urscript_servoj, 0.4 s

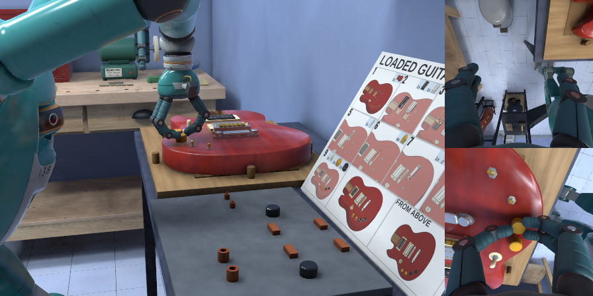R joints 137 45 -94 108 -69 75 67, 419 -1 915, 1 -1 -100, -94 -35 0, 13, tips 0 -17 128, 12 13 130, -12 14 131. L joints 112 121 -62 121 -63 102 -59, 339 417 1026, 1 0 -100, 0 -100 0, 126, tips 0 75 145, 12 -74 147, -12 -74 147. Torso joints 380. Base. Camera 367 -1059 1209, 13 95 -29, 99 -13 0
servoj([2.3981, 0.7891, -1.6357, 1.8933, -1.2126, 1.3117, 1.1714]) # right
rq_move(229) # right
set_thumb([0.000, -0.017, 0.128]) # right
set_index([0.012, 0.013, 0.130]) # right
set_middle([-0.012, 0.014, 0.131]) # right
servoj([1.9531, 2.1174, -1.0901, 2.1072, -1.0936, 1.7827, -1.0350]) # left
rq_move(0) # left
set_thumb([0.000, 0.075, 0.145]) # left
set_index([0.012, -0.074, 0.147]) # left
set_middle([-0.012, -0.074, 0.147]) # left
set_torso([0.380])
set_base([0.000, 0.000, 0.0000])

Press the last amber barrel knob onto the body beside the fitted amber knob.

servoj([2.3979, 0.7829, -1.6365, 1.8913, -1.2120, 1.3153, 1.1724]) # right
rq_move(255) # right
set_thumb([0.000, 0.008, 0.111]) # right
set_index([0.012, -0.010, 0.116]) # right
set_middle([-0.012, -0.011, 0.116]) # right
servoj([1.9550, 2.1167, -1.0873, 2.1034, -1.0926, 1.7863, -1.0362]) # left
set_torso([0.379])
set_base([0.000, 0.000, 0.0003])
